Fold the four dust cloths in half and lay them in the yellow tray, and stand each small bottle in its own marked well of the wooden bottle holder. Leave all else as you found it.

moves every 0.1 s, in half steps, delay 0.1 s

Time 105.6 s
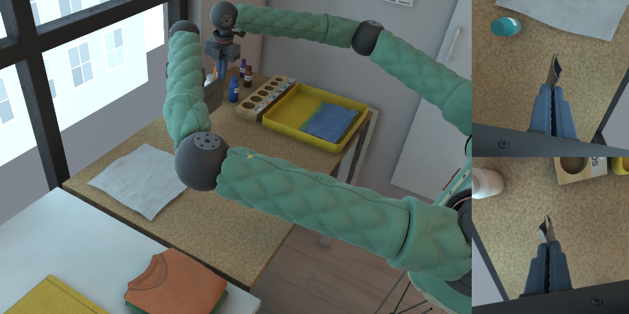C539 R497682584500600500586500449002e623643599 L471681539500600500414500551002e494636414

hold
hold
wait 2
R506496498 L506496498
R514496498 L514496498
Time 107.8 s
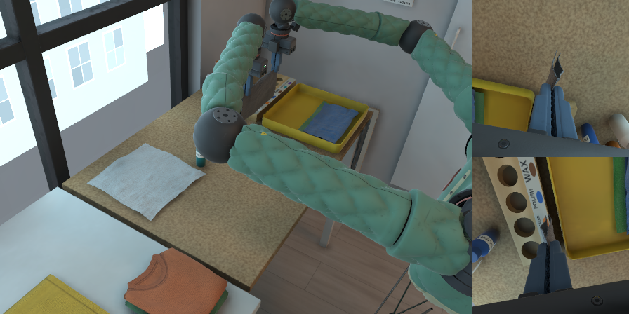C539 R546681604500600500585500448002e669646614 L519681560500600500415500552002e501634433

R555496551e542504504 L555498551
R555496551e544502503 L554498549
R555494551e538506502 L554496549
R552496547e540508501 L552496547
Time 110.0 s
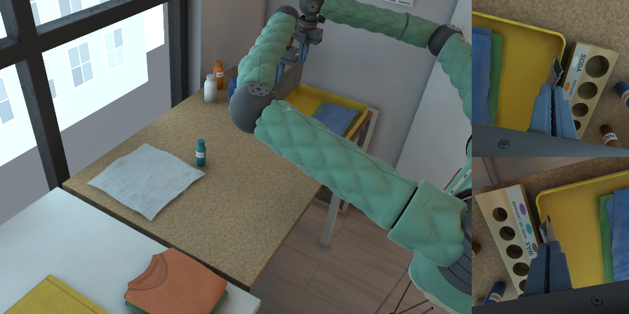C539 R573683631500600500585499448002e697649615 L546683586500600500415500552002e519635461

R499524498501500502500 L500526497
R500526497 L500530497498500501500
R503526495501500502500 L505528496500500503500
R508524494503500503500 L508524494503500503500e505516509
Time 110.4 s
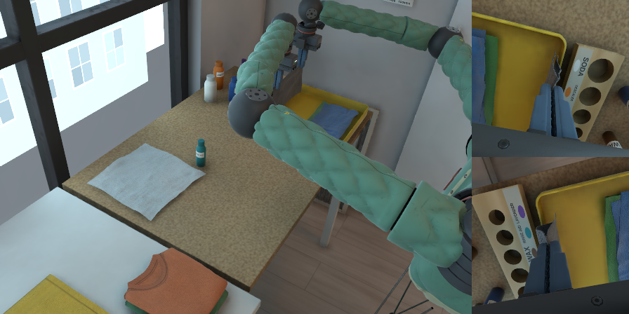C539 R573690631500600500585500448002e697651615 L546690586500600500415500552002e519638462

R514522489504500507500 L514522489505500506500e502510506
R520518486505500509500 L517518486505500509500
R521518485506500511500 L521518485505500509500
R520514486506500511500 L520516486506500511500
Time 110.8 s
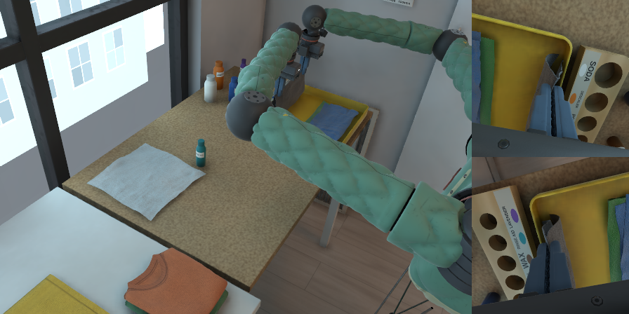C539 R575696629495600503585505448002e703653615 L548696585495600503415495552002e517639461

R520514486507500512500 L518516485507500512500
R521514485507500512500 L520514483507500512500
R523514484507500512500 L523514484507500512500
R523512484507500512500 L523514484507500512500
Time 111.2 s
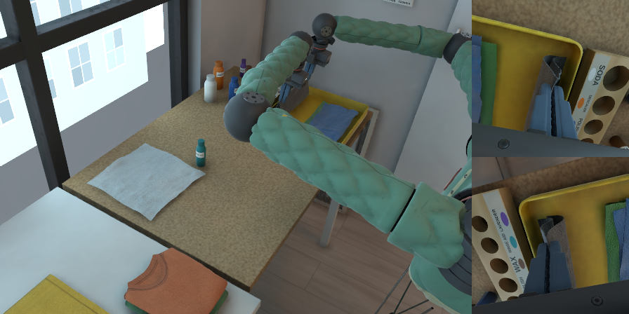C539 R580700626487599508584516448002e713655613 L553700582487599508416485551002e516639459

R521514485509500514500 L523514484509500514500
R520514486509500514500 L521514485509500514500e506496508
R521514485509500514500 L521514485509500514500
R521514485509500514500 L521514485509500514500
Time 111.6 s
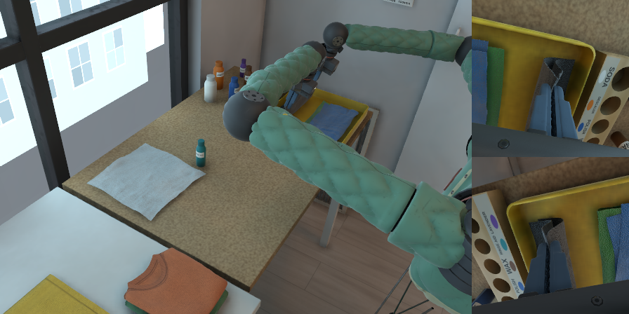C539 R584704623477596514582527450002e723656611 L557704579477596514418473550002e515637458

R521516485509500514500 L521514485509500514500
R521514485507500515500 L520514486509500514500
R520512486507500515500 L520514486509500514500
R520514486510500515500 L521516485507500515500
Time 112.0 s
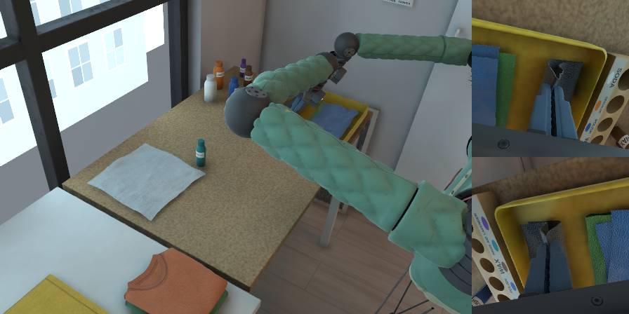C539 R589707620467592520579539452002e733656608 L562707576467592520421461548002e516635458

R520516486511500517500 L520516486510500518500
R518516487511500519500 L520516486513500518500
R518516487511500519500 L517516486513500518500
R514512489511500517500 L514512489510500518500e518496522
